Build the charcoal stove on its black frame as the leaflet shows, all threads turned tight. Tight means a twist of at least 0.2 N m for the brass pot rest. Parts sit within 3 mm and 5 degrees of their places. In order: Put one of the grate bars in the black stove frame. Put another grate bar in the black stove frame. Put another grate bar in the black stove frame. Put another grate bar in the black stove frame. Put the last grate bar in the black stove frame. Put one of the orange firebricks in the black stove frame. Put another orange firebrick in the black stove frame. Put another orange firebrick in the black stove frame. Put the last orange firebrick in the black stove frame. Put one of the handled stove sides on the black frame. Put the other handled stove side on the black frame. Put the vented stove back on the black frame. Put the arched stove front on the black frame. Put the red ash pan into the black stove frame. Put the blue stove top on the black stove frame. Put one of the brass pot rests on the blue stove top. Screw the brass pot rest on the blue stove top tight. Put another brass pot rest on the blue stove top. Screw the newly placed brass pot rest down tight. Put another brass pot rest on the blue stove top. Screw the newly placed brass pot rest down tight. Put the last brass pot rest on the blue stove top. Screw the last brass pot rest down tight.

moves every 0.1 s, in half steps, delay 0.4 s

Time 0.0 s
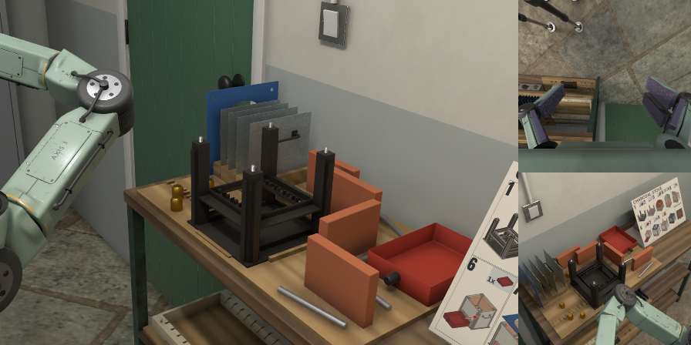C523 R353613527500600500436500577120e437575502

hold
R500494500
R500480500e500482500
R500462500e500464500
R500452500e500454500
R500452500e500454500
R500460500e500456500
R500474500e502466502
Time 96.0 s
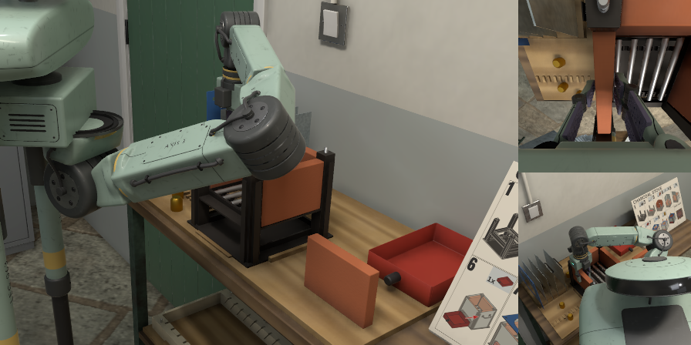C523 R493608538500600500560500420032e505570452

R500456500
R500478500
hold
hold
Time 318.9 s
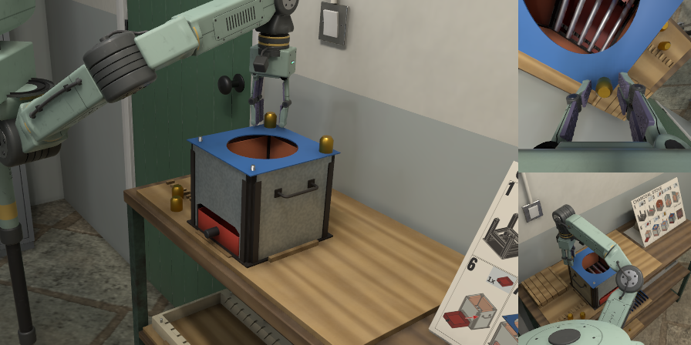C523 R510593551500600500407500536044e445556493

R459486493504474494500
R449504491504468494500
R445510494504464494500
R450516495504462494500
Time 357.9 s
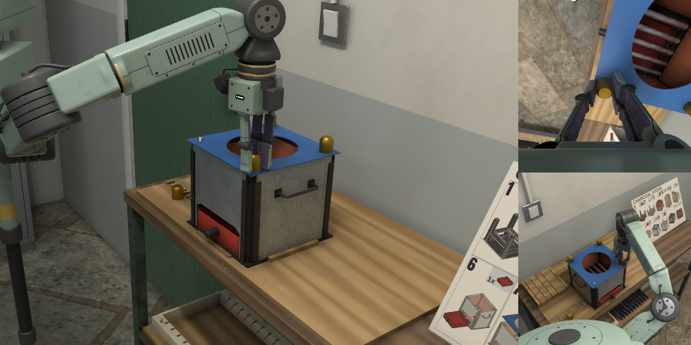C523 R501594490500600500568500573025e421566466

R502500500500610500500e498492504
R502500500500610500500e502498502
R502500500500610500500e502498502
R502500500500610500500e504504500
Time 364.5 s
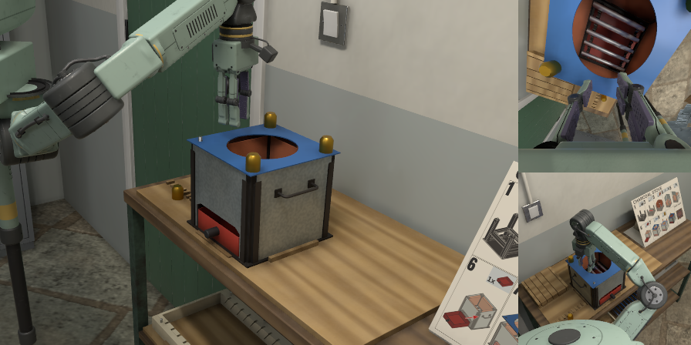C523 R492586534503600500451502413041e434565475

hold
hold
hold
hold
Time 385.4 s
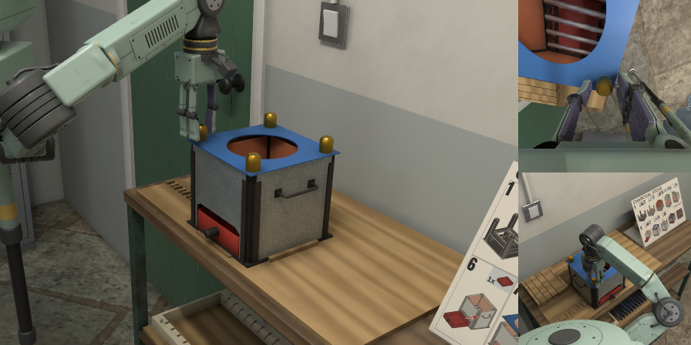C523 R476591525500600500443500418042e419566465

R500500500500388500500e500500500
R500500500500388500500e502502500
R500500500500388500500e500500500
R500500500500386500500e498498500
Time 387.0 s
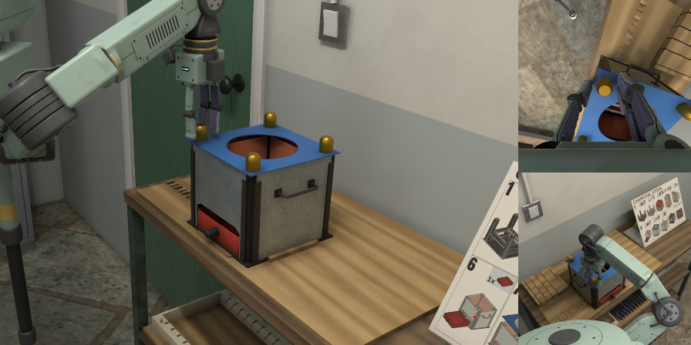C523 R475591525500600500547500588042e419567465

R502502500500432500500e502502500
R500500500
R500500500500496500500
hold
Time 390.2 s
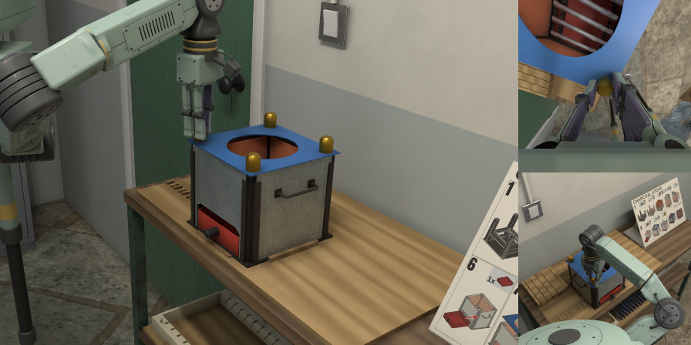C523 R476592525500600500441500419025e414560466

R498500500500606502510e500500500
R498500500500566502508
R500500500500528502500
hold
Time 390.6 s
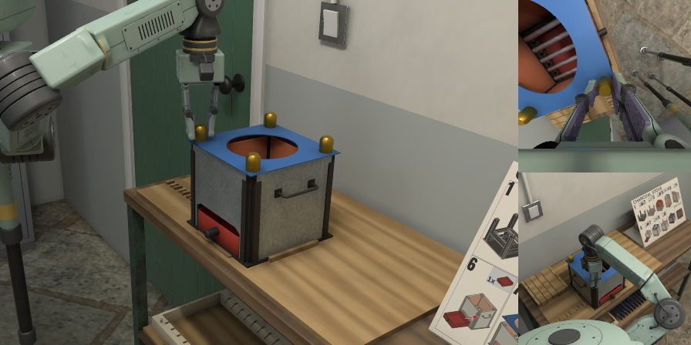C523 R476592525501600500401501487025e413560466

hold
hold
hold
R500498500500454500509e521530491
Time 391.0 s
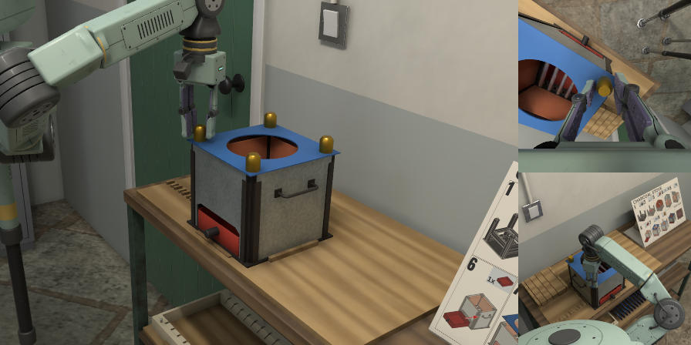C523 R475592525500600500407500537033e413559466

R500500500500408500500
R500502500500388500500e535546490
R500500500500390500500e516522495
R498498500500388500500e506508498
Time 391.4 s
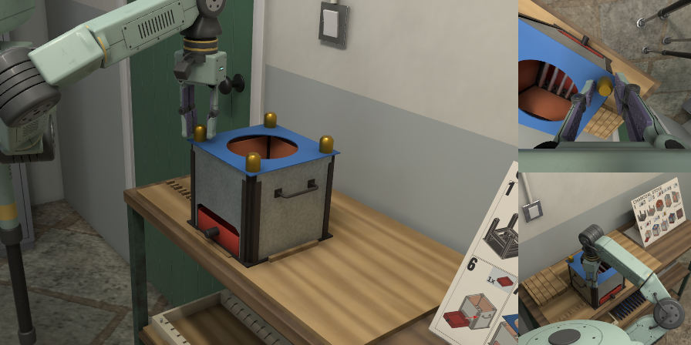C523 R475592525500600500406500535033e413559467

R500500500500388500500e498498500
R500502500500388500500e496496500
R500500500500390500500e500502500
R500500500500388500500e502502500
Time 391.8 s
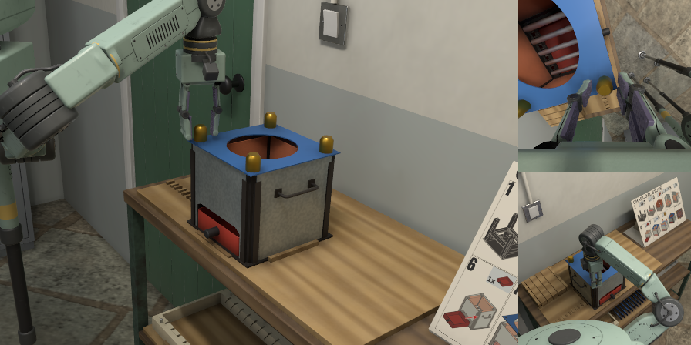C523 R475591525500600500410500457042e419567465

R500500500500390500500e498498500
R500500500500390500500e496496500
R500500500500390500500e502502500
R500500500500388500500e502504498
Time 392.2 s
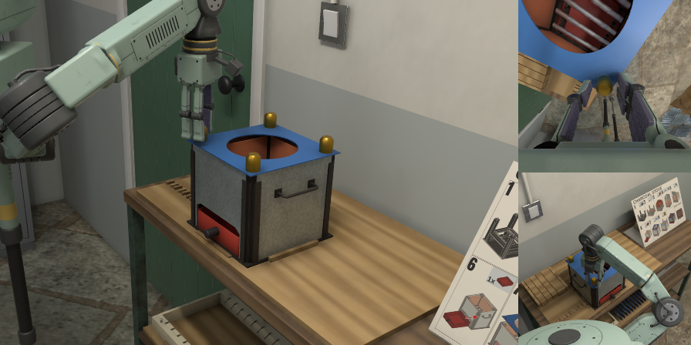C523 R475591525500600500469500405042e419567465

R500500500500390500500e498500498
R500500500500388500500e496496500
R500500500500390500500e500502500
R500500500500386500500e502504500
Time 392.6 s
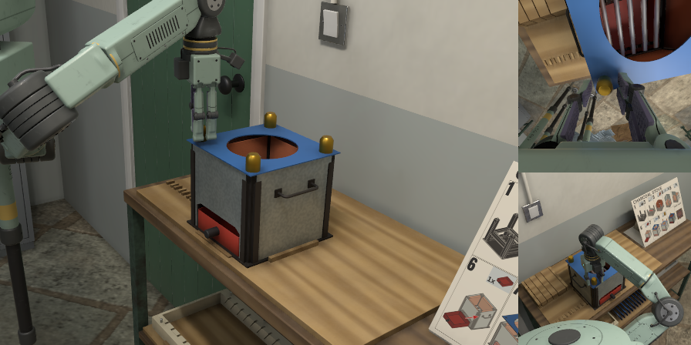C523 R475591525500600500548500412042e419567465

R500500500500388500500e500500500
R500500500500390500500e498496500
R500500500500388500500e500500500
R500500500500388500500e502502500
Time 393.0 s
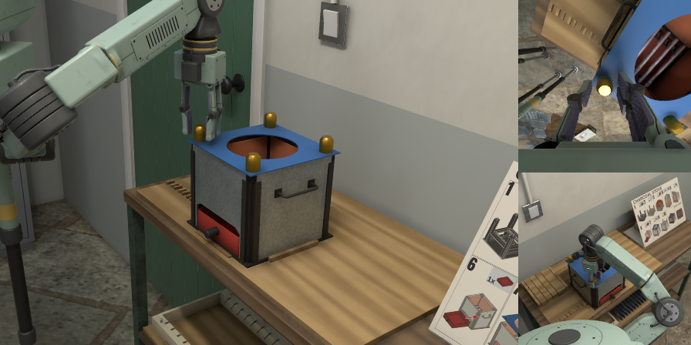C523 R475592525500600500597500475042e419567465

R500500500500388500500e500498500
R500500500500386500500e498496500
R500500500500386500500e500500500
R500500500500388500500e502504500
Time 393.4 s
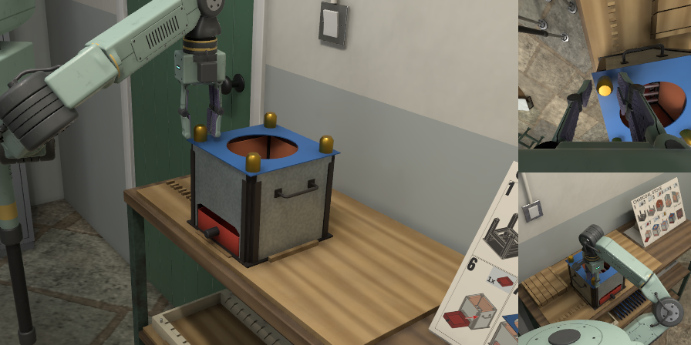C523 R475592525500600500585500552042e419567465

R500500500500390500460e500498502
R500500500500388500460e512514499
R500500500500396500460
R502500500500432500500
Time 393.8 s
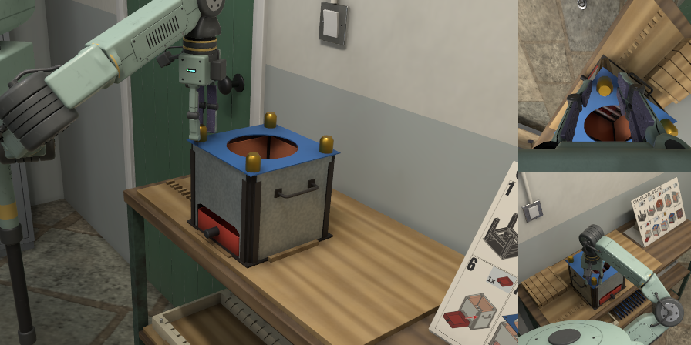C523 R475591525500600500520500598042e419567464

hold
R500500500
hold
hold
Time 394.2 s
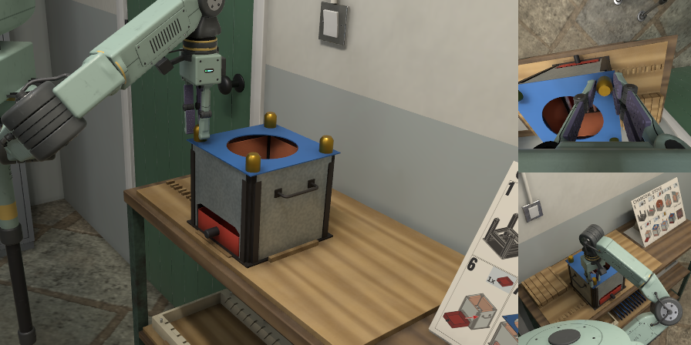C523 R475591525500600500447500585026e422571464

hold
R500500500500544500500e478472501
R500500500500590500500
R500500500500610500500
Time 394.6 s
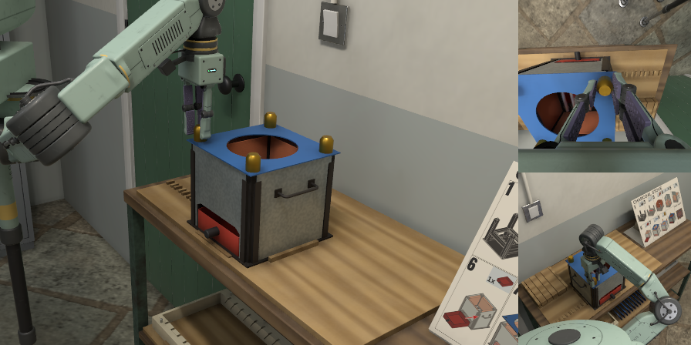C523 R475591525500600500443500582025e424573464

R500500500500610500500e455442511
R500500500500610500500e471462510
R500500500500612500500e488486505
R500500500500612500500e496496502
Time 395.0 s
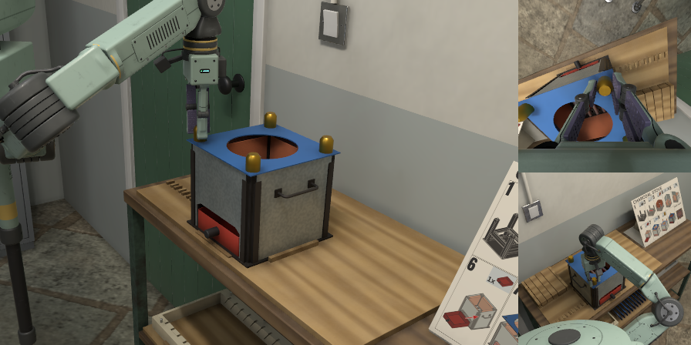C523 R475591525500600500481500598025e420568464

R500500500500612500500e502502500
R500500500500612500500e504504498
R500500500500612500500e506506498
R500500500500610500500e504504500
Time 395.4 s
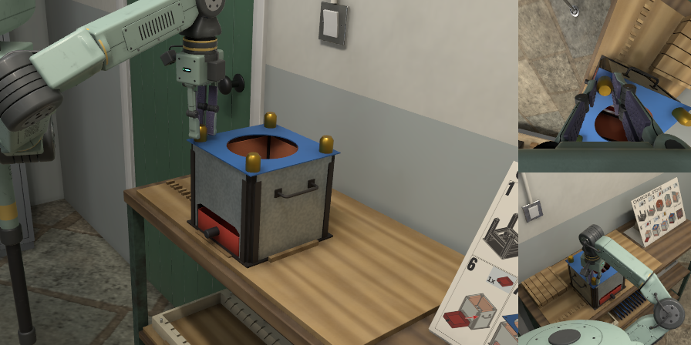C523 R475591525500600500558500582025e414560466

R500500498500612500500e498498500
R500500498500614500500e496494502
R500500498500614500500e500500500
R500500498500610500500e502502500
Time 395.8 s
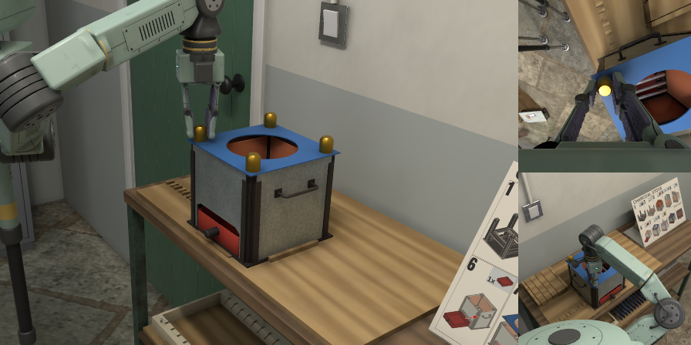C523 R475592525500600500599500515025e414560466

R500500498500610500500e498496502
R500500498500610500500e496494502
R500500498500612500500e500500500
R500500498500612500500e506508498
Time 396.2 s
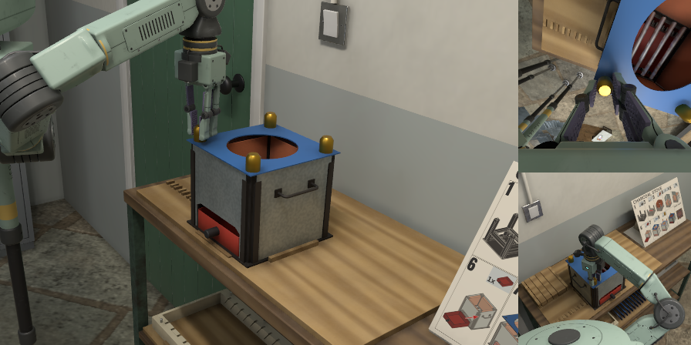C523 R475592525500600500578500438025e414560466

R500500498500612500500e506508498
R500500498500610500500e500500500
R498500498500612500500e496496500
R498500498500610500500e498500500
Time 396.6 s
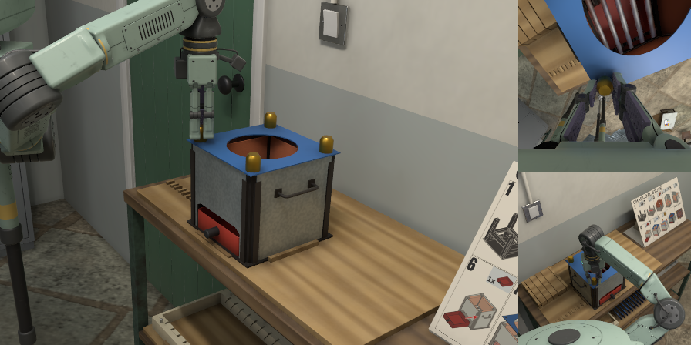C523 R475592525500600500509500400025e414560466

R498500498500612500500e500502500
R498500498500610500500e498498500
R498500500500612500500e496496500
R498500500500610500500e498498500
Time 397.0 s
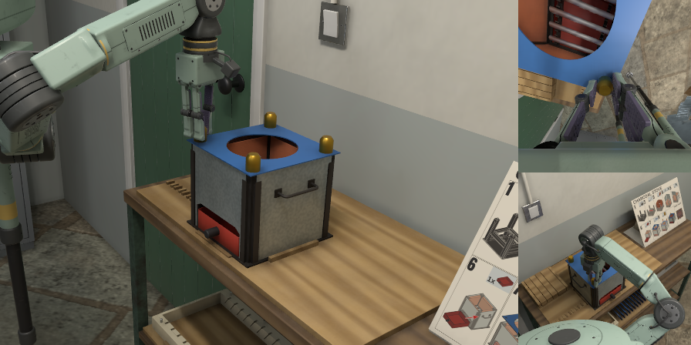C523 R476592525500600500434500425025e414560466

R498500500500606500510e498498500
R498500500500568500508
R500500500500524500500
Re502504498
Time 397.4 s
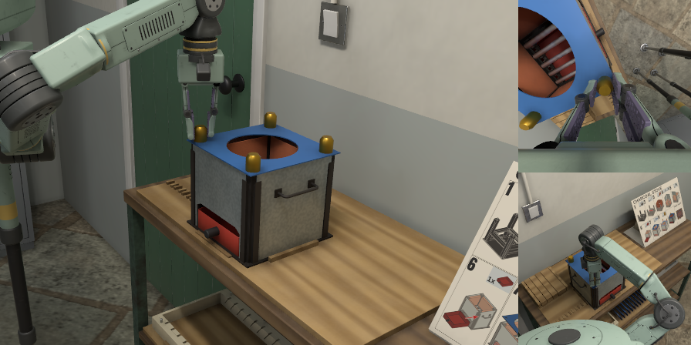C523 R475592525500600500400500494025e414560466

hold
R500500500
hold
hold
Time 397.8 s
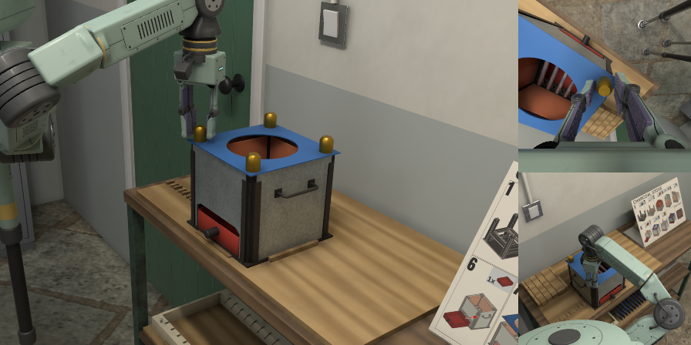C523 R475592525500600500406500534033e413559466

hold
R500500500500456500509
R500500500500410500500
R500502500500390500500e534544492
R500502500500388500500e520524497
R500500500500388500500e508508499
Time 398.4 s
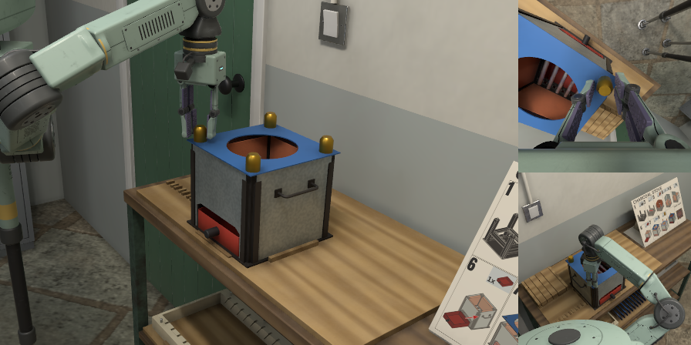C523 R475592525500600500406500534033e414560466

R500498500500390500500e500498502
R500500500500388500500e498496502
R500500500500386500500e500500500
R500500500500386500500e502502500
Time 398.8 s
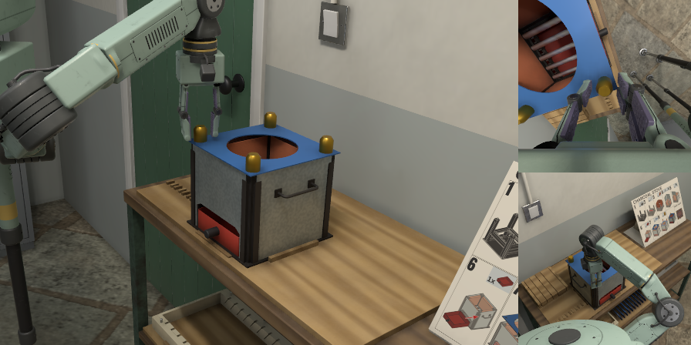C523 R475592525500600500407500463042e419567464

R500500500500388500500e500500500
R500500500500390500500e498496500
R500500500500388500500e500500500
R500500500500386500500e502502500
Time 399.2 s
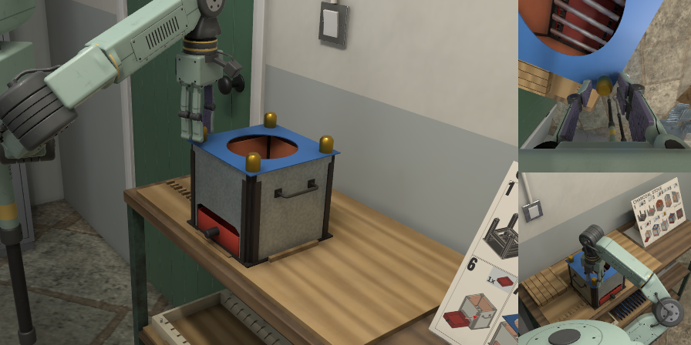C523 R475592525500600500462500408042e419567464

R500500500500390500500e498498500
R500500500500388500500e496496500
R500500500500388500500e500502500
R500500500500390500500e502502500
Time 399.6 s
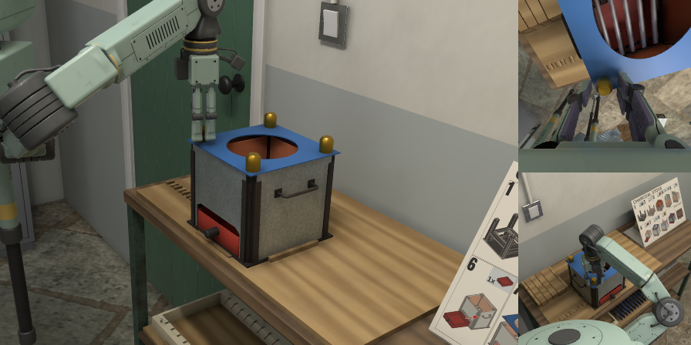C523 R475592525500600500541500409042e419567464

R500500500500388500500e500498500
R500500500500388500500e498496500
R500500500500388500500e500502500
R500500500500388500500e502504500
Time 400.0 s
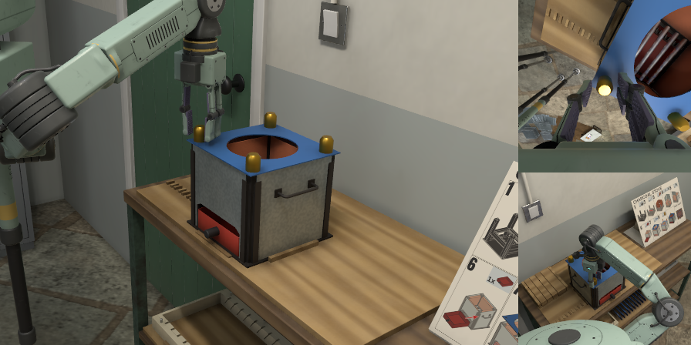C523 R475592525500600500595500467042e419567465

R500500500500388500500e500500500
R500500500500390500500e498496500
R500500500500390500500e500500500
R500500500500390500500e502502500
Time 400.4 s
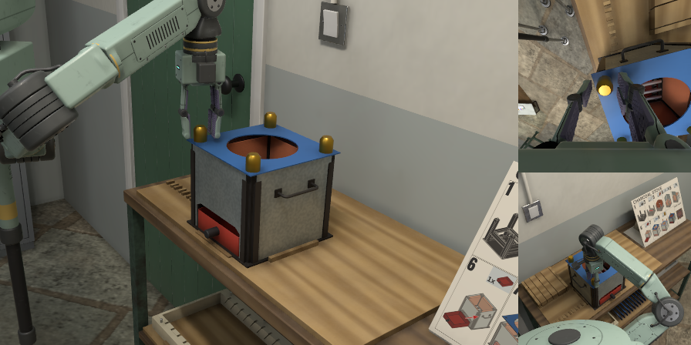C523 R475592525500600500589500546042e419567464

R500500500500388500460e498498500
R500500500500388500460e510514497
R500500500500396500460
R500500500500432500500
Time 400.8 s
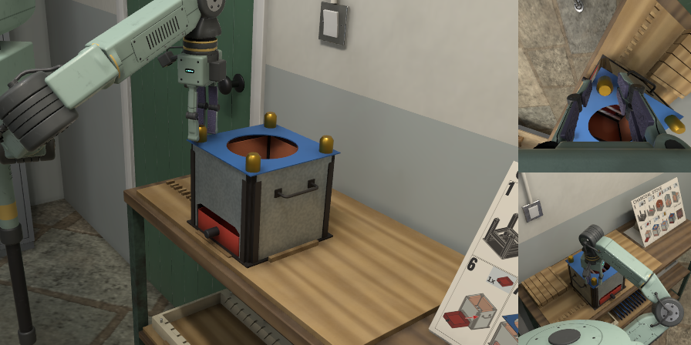C523 R475592525500600500528500596042e419567464

hold
hold
hold
hold
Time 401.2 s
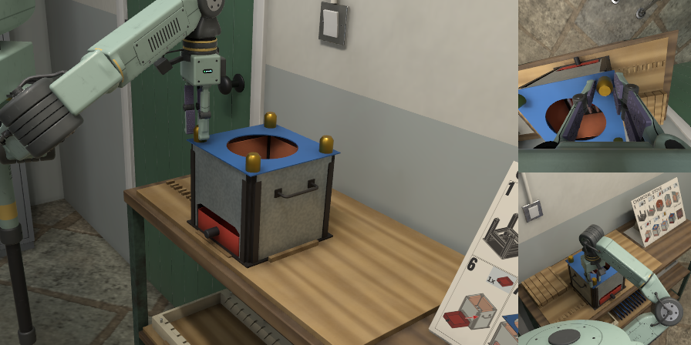C523 R475592525500600500450500587026e422571464

hold
R500500500500544500500e478474501
R500500500500590500500
R500500500500612500500
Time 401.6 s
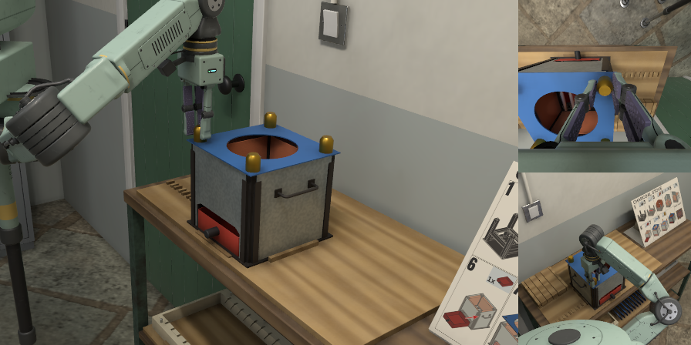C523 R475592525500600500441500581025e424573464

R500500500500612500500e455440511
R500500500500612500500e471460510
R500500500500612500500e490486505
R500500500500610500500e496496502
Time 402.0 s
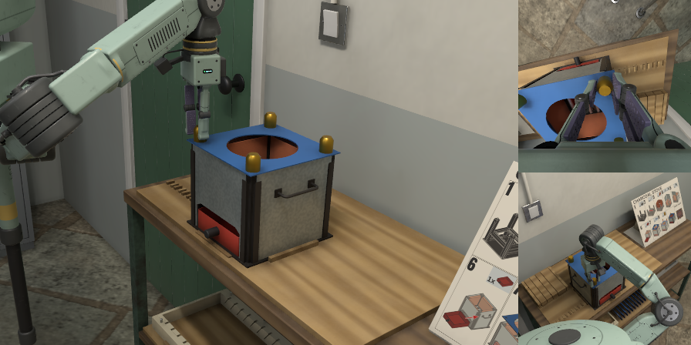C523 R475592525500600500469500595025e420568464

R500500500500612500500e496494502
R500500500500610500500e502500500
R500500500500612500500e508508497
R500500498500610500500e506508498
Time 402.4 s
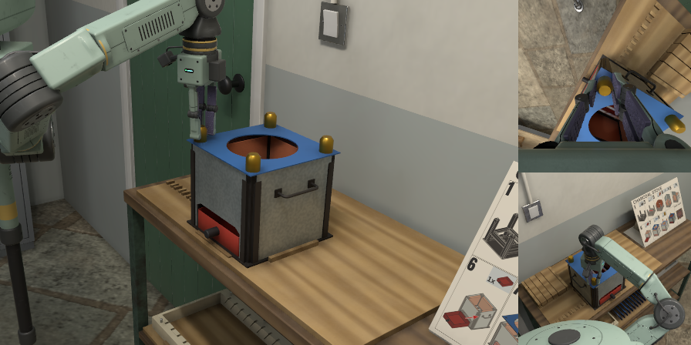C523 R475592525500600500547500588025e414560466

R500500498500612500500e500500500
R500500498500612500500e496496500
R500500498500610500500e500500500
R500500498500610500500e500502500
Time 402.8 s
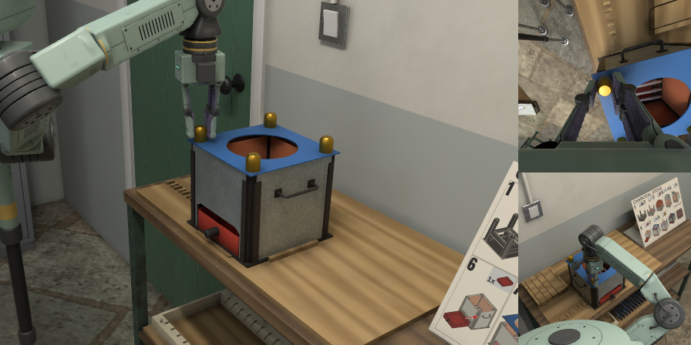C523 R475592525500600500596500527025e414560466

R500500498500610500500e496498500
R500500498500610500500e496496500
R500500498500610500500e498500498
R500500498500610500500e500502498
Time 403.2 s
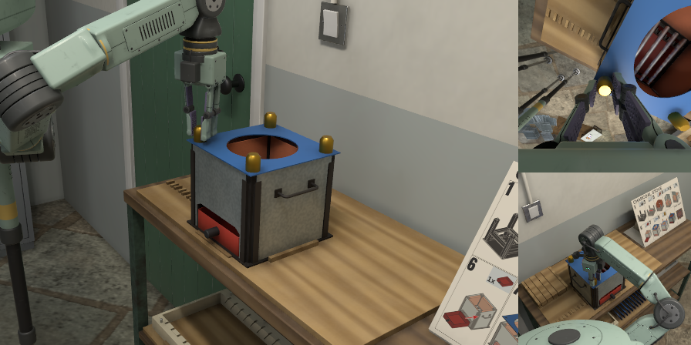C523 R475592525500600500586500449025e414560466

R500500498500610500500e504508498
R498500498500612500500e502504498
R498500498500612500500e498500500
R498500498500612500500e500500500
